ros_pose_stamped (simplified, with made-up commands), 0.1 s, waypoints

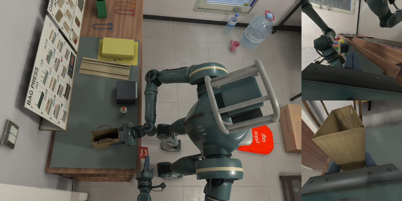R 496 31 103, 90 15 -41, 18 -98 2, 56. L 314 132 104, -10 -94 -34, 16 32 -93, 0. Base. Camera 436 310 1259, -11 -40 -91, -99 0 12
right_pose: {position: {x: 0.4965, y: 0.0310, z: 0.1026}, orientation: {x: -0.837, y: -0.079, z: -0.540, w: 0.041}}
right_gripper: {position: 0.0559}
left_pose: {position: {x: 0.3135, y: 0.1321, z: 0.1039}, orientation: {x: 0.096, y: 0.811, z: -0.577, w: 0.008}}
left_gripper: {position: 0.0002}
base: {forward: 0.0000, left: 0.0000, turn_left: 0.000}

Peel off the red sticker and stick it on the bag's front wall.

right_pose: {position: {x: 0.4895, y: 0.0401, z: 0.1225}, orientation: {x: -0.831, y: -0.146, z: -0.532, w: 0.073}}
right_gripper: {position: 0.0536}
left_pose: {position: {x: 0.3090, y: 0.1374, z: 0.1068}, orientation: {x: 0.200, y: 0.786, z: -0.580, w: 0.072}}
left_gripper: {position: 0.0016}
base: {forward: -0.0005, left: -0.0004, turn_left: 0.000}
